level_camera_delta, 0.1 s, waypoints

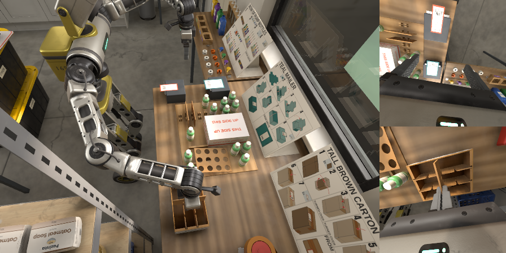R 28 805 200, -1 100 0, 15 0 -99, 2. L 2 654 893, 0 100 0, -8 0 100, 110. Base. Camera 948, 3 84 55, 100 -4 0

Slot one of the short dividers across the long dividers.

R502508500500500507498 L499500500 B500500500
